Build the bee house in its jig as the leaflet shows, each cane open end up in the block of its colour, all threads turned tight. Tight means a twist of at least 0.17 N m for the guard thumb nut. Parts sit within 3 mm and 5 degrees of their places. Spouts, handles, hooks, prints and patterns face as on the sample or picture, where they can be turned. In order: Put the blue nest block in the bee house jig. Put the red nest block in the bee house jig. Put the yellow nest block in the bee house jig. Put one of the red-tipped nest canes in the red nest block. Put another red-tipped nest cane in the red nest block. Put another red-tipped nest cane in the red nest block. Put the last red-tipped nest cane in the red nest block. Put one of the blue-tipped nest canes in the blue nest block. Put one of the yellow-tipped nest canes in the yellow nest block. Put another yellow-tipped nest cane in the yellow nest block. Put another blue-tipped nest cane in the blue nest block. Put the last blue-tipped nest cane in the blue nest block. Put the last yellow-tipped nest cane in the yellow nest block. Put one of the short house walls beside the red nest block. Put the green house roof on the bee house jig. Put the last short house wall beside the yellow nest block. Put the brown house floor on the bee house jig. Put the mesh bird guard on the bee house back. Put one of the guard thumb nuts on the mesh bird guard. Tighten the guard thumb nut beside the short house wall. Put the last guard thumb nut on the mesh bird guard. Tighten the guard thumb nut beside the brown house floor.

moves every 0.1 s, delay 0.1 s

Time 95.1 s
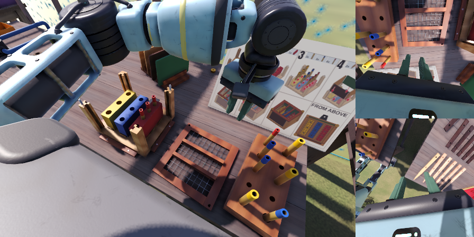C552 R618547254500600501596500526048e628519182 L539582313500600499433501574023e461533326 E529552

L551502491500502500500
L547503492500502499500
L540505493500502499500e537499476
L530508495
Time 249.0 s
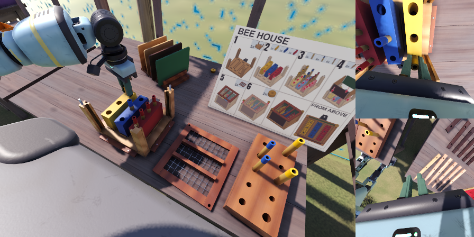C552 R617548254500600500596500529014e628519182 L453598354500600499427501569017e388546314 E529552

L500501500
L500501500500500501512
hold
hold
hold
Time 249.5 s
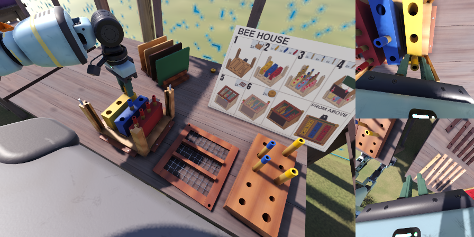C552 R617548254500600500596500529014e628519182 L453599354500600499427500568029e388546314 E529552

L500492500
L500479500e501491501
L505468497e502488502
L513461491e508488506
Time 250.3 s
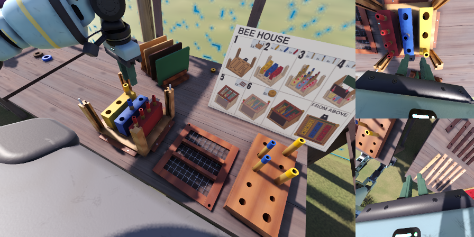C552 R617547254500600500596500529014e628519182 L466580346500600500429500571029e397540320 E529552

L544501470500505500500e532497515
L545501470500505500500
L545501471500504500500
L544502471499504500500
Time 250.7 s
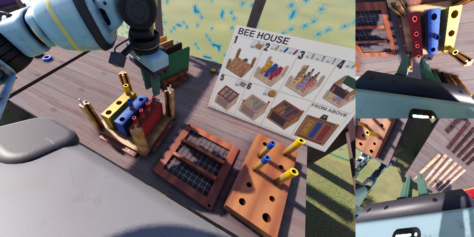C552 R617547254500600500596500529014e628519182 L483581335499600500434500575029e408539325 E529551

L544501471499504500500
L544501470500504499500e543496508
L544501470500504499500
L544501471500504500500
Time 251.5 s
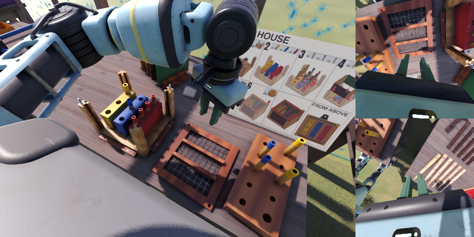C552 R617547254500600500596500529014e628519182 L521581308499600499444500583029e448538329 E529552

L543501471500504499500
L543501471500504499500
L544502470500504500500
L544501470500505500500
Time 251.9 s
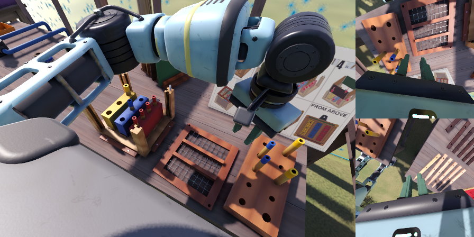C552 R617548254500600500596500529014e628519182 L542582294499600499450500587029e475537321 E529551

L542501472500505499500
L539502474500505499500e537495474
L533504477
L525508483
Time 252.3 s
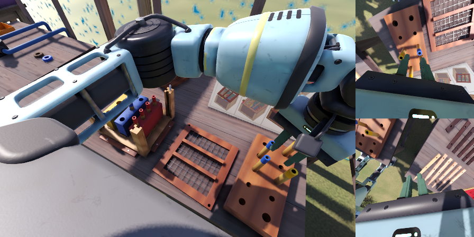C552 R617548254500600500596500529014e628519182 L560583282499600499456500590029e492536310 E529552

L515511490500501499500
L506511496
L501509500
hold
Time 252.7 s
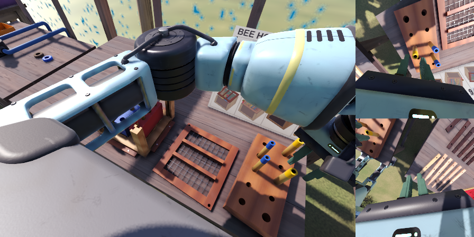C552 R617548254500600500596500529014e628519182 L566587278499600499457500590029e495538307 E529552

L500501500
hold
hold
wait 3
L499506501
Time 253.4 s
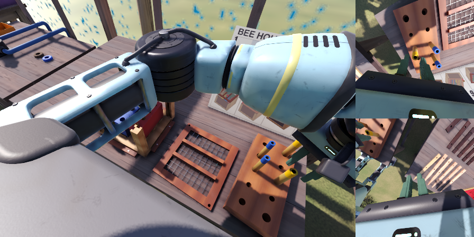C552 R617548254500600500596500529014e628519182 L566588278500600499457501590029e495539307 E529552

L499511502
L499517502
L500520501
L500520501
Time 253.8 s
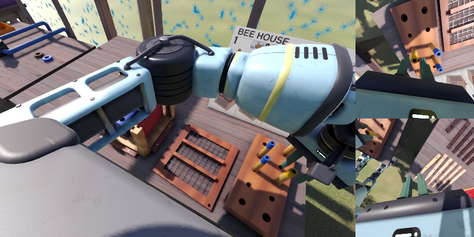C552 R617548254500600500596500529014e628519182 L566594279500600499457501590029e495542307 E529552

L500517500
L500510500
L500504500
hold
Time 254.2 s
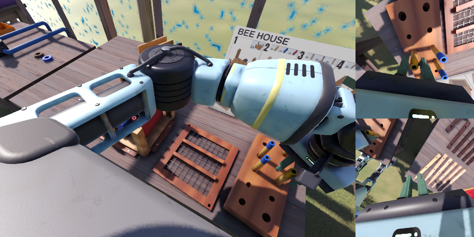C552 R617548254500600500596500529014e628519182 L566600279500600499457501590029e494546308 E529552

hold
L500500500500500500482
hold
hold
hold
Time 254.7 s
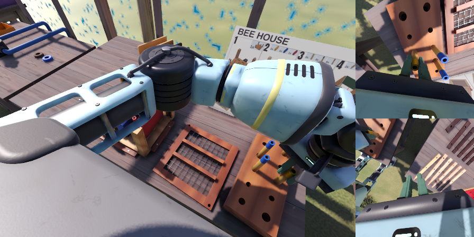C552 R617548254500600500596500529014e628519182 L566600279500600499457501590017e494546308 E529552

hold
L500499500500500500493
L500497500
L500496500
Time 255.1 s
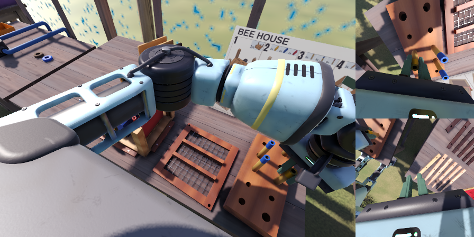C552 R617548254500600500596500529014e628519182 L566600279500600499457501590017e494546308 E529552

L500495500
hold
hold
hold
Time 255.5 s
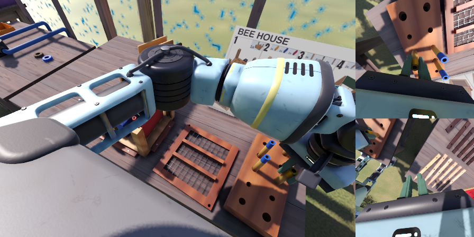C552 R617548254500600500596500529014e628519182 L566599279500600498457501590017e494546308 E529552

L500498500
L500499500501500501500
hold
hold
hold
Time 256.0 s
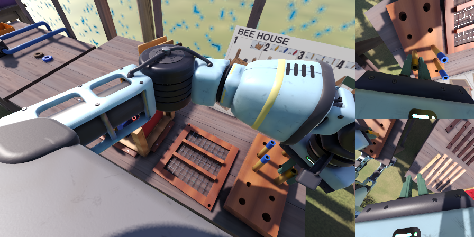C552 R617548254500600500596500529014e628519182 L566600279500600499457501590017e494546307 E529552

L500500500500500500500
hold
hold
hold
L500500500
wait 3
R498504502498505501500 L500500500500500500510
R496507504496510503500 L500500500500500500508
R494510506495513505500
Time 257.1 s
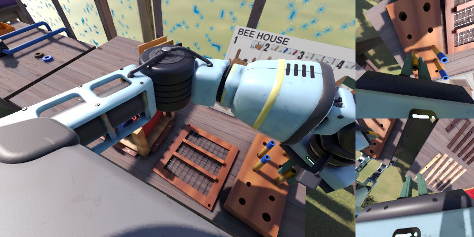C552 R617549255499600499597501526014e628519183 L566600279500600499457501590019e494546308 E529552

R493512507494515506500
R493513507494516506500
R493512508494517506500
R493512508494517505500
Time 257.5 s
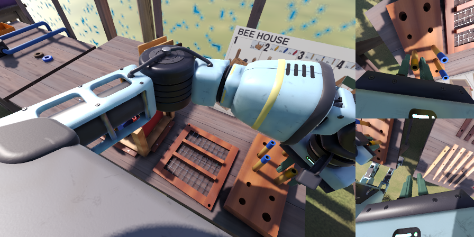C552 R614553258490599492599511504014e628519188 L566600279500600499457501590025e494546307 E529552

R493512508494516505500
R493512507494516506500
R493512508494516506500e499499509
R492512508493516506500e499500509
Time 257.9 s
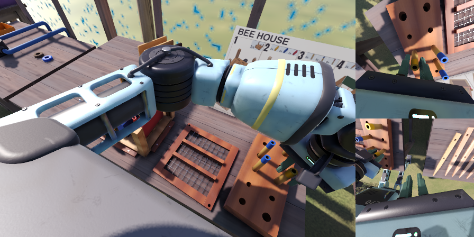C552 R611559261479597487596518478014e628521193 L566600279500600499457501590025e494546307 E529552

R492511508493517506500
R493512509494517506500
R493511509494516506500
R492512508494516506500
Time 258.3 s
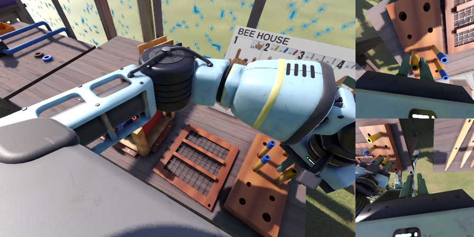C552 R608564265466593484585523453014e628521197 L566600279500600499457501590025e494546307 E529552

R493511509494517505500
R493511509494517505500
R493512509494516506500
R493512509494516506500
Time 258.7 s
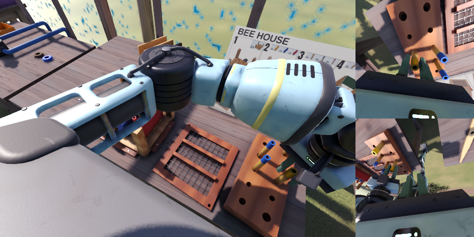C552 R604569269453587486566524428014e629525200 L566600279500600499457501590025e494546307 E529552

R493511509494516506500
R493511510494517506500
R493511510493517506500e500503503
R493512510493516506500
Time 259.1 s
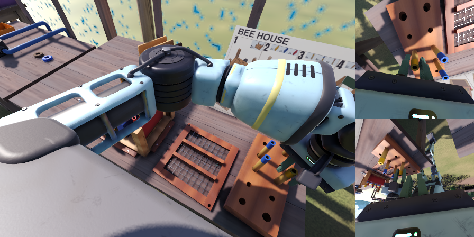C552 R601574273443582491546522414014e629527201 L566600279500600499457501590025e494546307 E529552

R493511510494516506500
R493512509494517506500
R494510509494516505500
R497507506497510503500
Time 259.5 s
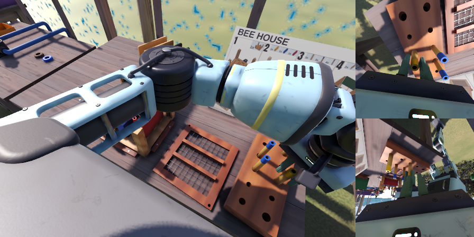C552 R598580278434575499518515403014e629531202 L566600279500600499457501590025e494546307 E529552

hold
R500500500500500500500
hold
R499500501500501500500
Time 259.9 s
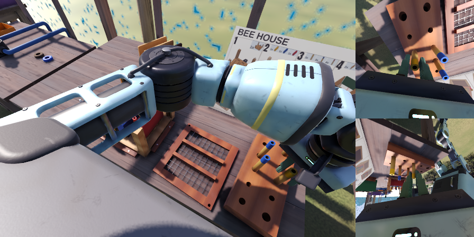C552 R598581279433574501513513402014e629531202 L566600279500600499457501590025e494546307 E529552

R497504504497507502500
R495507506495513505500
R494509507494516506500
R494509508494516506500
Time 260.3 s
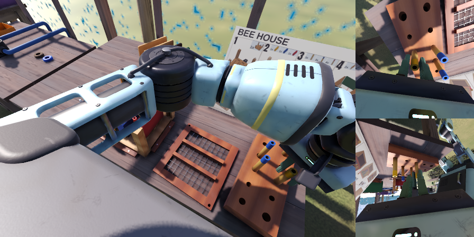C552 R596583281430571507499509400014e630532201 L566600279500600499457501590025e495546307 E529552

R493509508494514505500
R492511507495512504500
R488516508498507503500
R483520508
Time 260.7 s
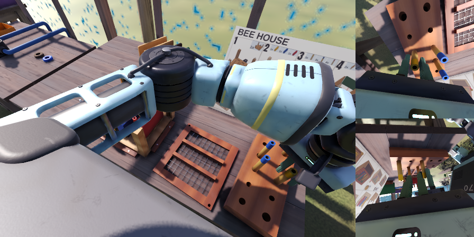C552 R592589285427566516479500402014e630536201 L566600279500600499457501590025e494546308 E529552

R479522508500500500500e498504512
R478522507
R478521506
R478520505
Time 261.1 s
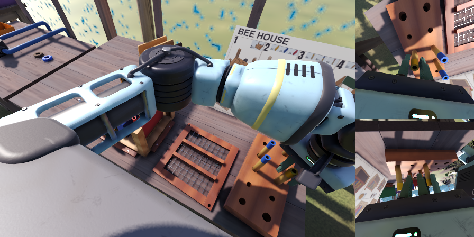C552 R583598288427566516479500402014e629538206 L566600279500600499457501590025e494546307 E529552

R479519504
R481518504
R487516503
R493513501
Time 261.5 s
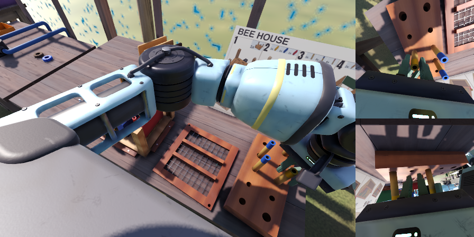C552 R575605289427566516479500402014e628540209 L566600279500600499457501590025e494546307 E529552

R497509500
R499506500
R500506500
R500509500
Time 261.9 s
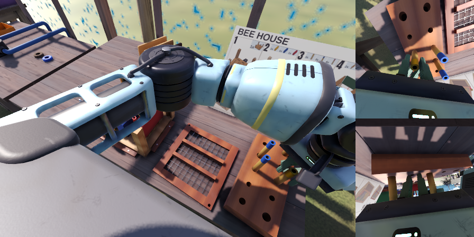C552 R574608290427566516479501402014e628542211 L566600279500600499457501590025e495546308 E529552

R499512499
R499514499
R500516499
R501517498
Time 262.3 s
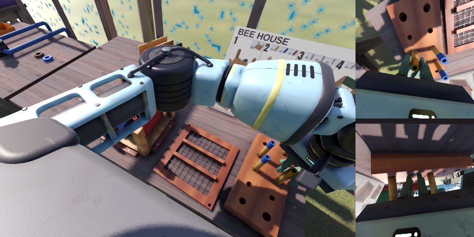C552 R574608291426565517479501402014e628543212 L566600279500600499457501590025e495546308 E529552

hold
hold
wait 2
L502500503501500501500
hold
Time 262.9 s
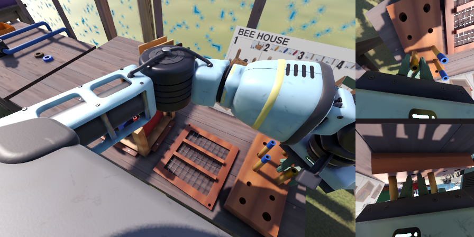C552 R574608291425564517478501402014e628544212 L566600279500600499457501590025e495546308 E529552

hold
L501501501
hold
L501501501500500500475
hold
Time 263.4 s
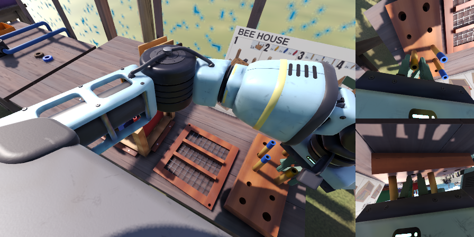C552 R574608291425564517478501402014e628544212 L566600279499600500457500590023e495546307 E529552

hold
L501499502
L501497502
L501494501
L501492501
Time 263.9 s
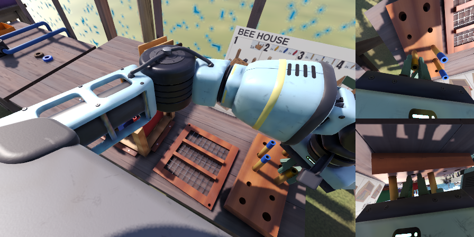C552 R574608291425564517478501402014e628544212 L566600279500600499457500590017e495546308 E529552

L501491501
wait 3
L501492502
hold
L501493502
hold
L501494502
hold
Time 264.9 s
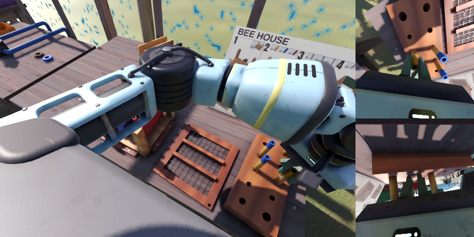C552 R574608291425564517478501402014e628544211 L566599279499600499457501590017e495546307 E529552

hold
hold
L501493502
hold
hold
hold
hold
L501494502
hold
hold
hold
L501493502
hold
hold
hold
hold
hold
L501494502
hold
hold
L501493501
hold
hold
hold
hold
hold
L501494502
hold
hold
hold
L501493501
hold
hold
hold
L501494502
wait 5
L501493501
hold
L501494501
hold
hold
hold
hold
L501493502
hold
hold
L501494501
hold
hold
hold
hold
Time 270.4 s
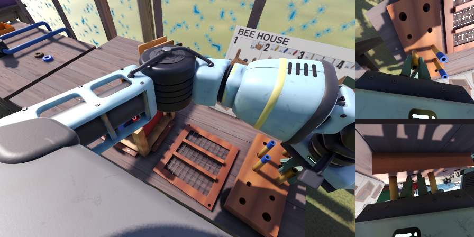C552 R574608291425564517478501402014e628544211 L566599279499600499457501590017e495546307 E529552

L501493502
hold
hold
hold
L501494501
hold
hold
L501493502
hold
hold
hold
L501494501
hold
hold
L501493501
hold
hold
hold
hold
L501494502
hold
hold
hold
hold
L501493501
hold
L501494501
hold
hold
hold
L501493501
hold
hold
hold
L501494501
hold
hold
hold
L501493501
hold
hold
hold
L501494501
hold
hold
hold
hold
L501493501
hold
hold
hold
hold
L501494501
hold
hold
hold
L501493501
hold
hold
hold
L501494501
hold
hold
hold
L501493501
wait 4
L501494501
hold
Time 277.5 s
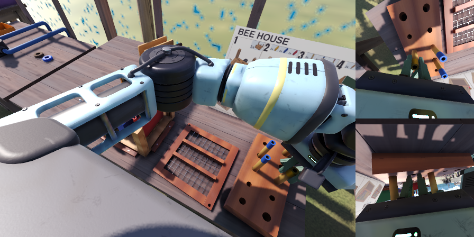C552 R574608291425564517478501402014e628544211 L566598279499600499457501590017e495546307 E529552

hold
hold
L501493501
hold
hold
L501494501
hold
hold
L501493501
hold
hold
L501494501
hold
hold
hold
L501493501
hold
hold
hold
hold
L501494501
hold
hold
hold
L501493501
hold
hold
L501494501
hold
hold
L501493501
hold
hold
L501494501
hold
hold
hold
L501493501
hold
hold
hold
hold
L501494501
hold
hold
hold
hold
L501493501
hold
hold
hold
hold
L501494501
hold
hold
hold
hold
L501493501
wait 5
L501494501
hold
hold
hold
hold
L501493501
hold
hold
hold
L501494501
hold
hold
hold
L501493501
hold
hold
L501494501
hold
hold
hold
hold
L501493501
hold
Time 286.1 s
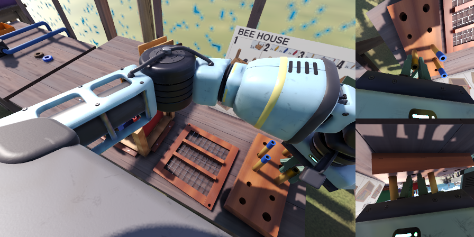C552 R574608291425564517478501402014e628544211 L566598279499600499457501590017e495546307 E529552

hold
hold
L501494501
hold
hold
hold
L501493501
hold
hold
L501494501
hold
hold
hold
L501493501
hold
hold
hold
L501494501
hold
hold
hold
hold
L501493501
hold
hold
hold
L501494501
hold
hold
hold
L501493501
hold
hold
hold
L501494501
hold
hold
hold
L501493501
hold
hold
hold
hold
L501494501
hold
hold
hold
hold
L501493501
hold
hold
hold
L501494501
hold
hold
hold
L501493501
hold
hold
hold
L501494501
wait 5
L501493501
hold
hold
hold
hold
L501494501
hold
hold
hold
hold
L501493501
hold
hold
hold
hold
L501494501
hold
hold
hold
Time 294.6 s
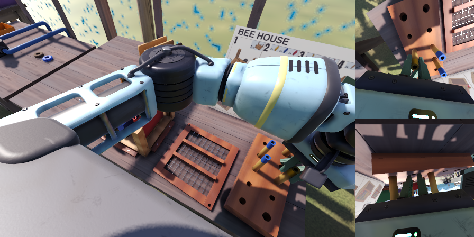C552 R574608291425564517478501402014e628544211 L566597279499600499457500590017e495546307 E529552

hold
hold
L501493501
hold
hold
hold
hold
L500494501
hold
hold
hold
L501493501
hold
hold
hold
L501494501
hold
hold
hold
L500493501
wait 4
L501494501
hold
hold
hold
L500493501
hold
hold
hold
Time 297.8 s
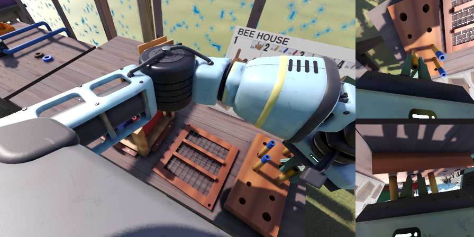C552 R574608291425564517478501402014e628544211 L566597279500600499457501590017e495546307 E529552

L501494501
hold
hold
hold
L500493501
hold
hold
hold
L501494501
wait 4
L500493501
hold
hold
hold
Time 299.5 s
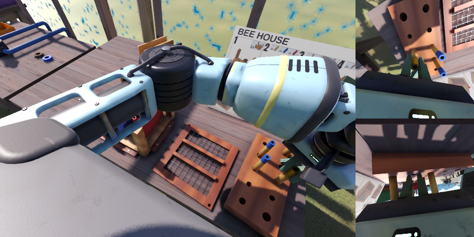C552 R574608291425564517478501402014e628544211 L566597279499600499457501590017e495546307 E529552

L501494501
hold
hold
L501493501
hold
hold
hold
L500494501
hold
hold
hold
L501493501
hold
hold
hold
L500494501
hold
hold
hold
hold
L501493501
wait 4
L500494501
hold
hold
hold
L501493501
hold
hold
hold
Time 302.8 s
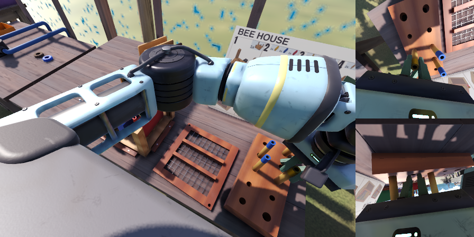C552 R574608291425564517478501402014e628544211 L566597279499600499457500590017e495546307 E529552

L500494501
hold
hold
hold
L501493501
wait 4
L500494501
hold
hold
hold
L501493501
hold
hold
hold
L500494501
hold
hold
L501493501
hold
hold
L501494501
hold
hold
L500493501
hold
hold
hold
L501494501
hold
hold
hold
